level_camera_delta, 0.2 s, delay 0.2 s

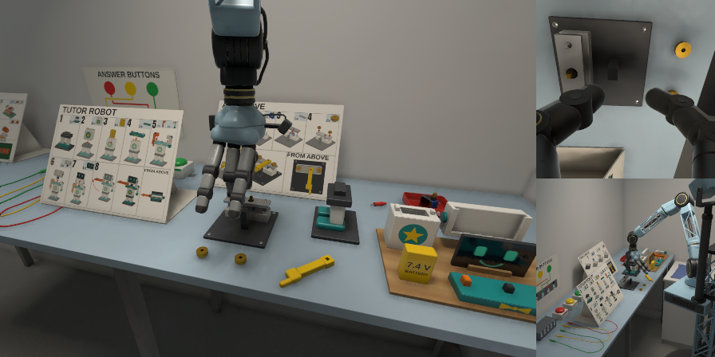R -56 238 492, -1 100 -2, -24 -2 -97, 39, tips 0 -32 176, 30 123 159, 0 30 178, -30 124 157. Base. Camera 369, 0 41 91, 100 0 0

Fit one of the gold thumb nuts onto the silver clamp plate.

R501521416501500499499t500501500i500502499m500500500r500501500 B500500500
